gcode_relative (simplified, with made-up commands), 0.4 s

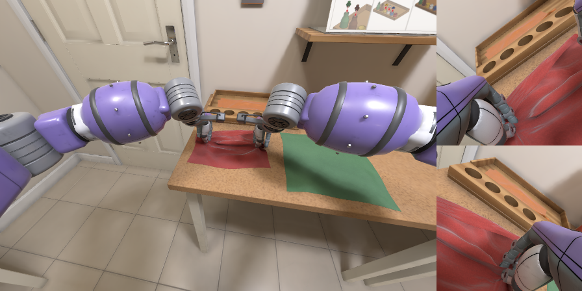R 613 -67 19, 0 0 -100, 100 -3 0, 0, tips 17 46 121, 24 57 125, 5 53 123, -12 51 122. L 611 110 19, -1 0 -100, -100 3 1, 0, tips 15 -48 121, 22 -58 125, 4 -57 123, -13 -54 122. Base. Head 8 42. Camera 214 12 362, 74 10 -67, 14 -99 0

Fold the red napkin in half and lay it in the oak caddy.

T1 G91 G1 X-0.2 Y1.4 Z33.9
T2 G91 G1 X0.6 Y-1.9 Z34.5
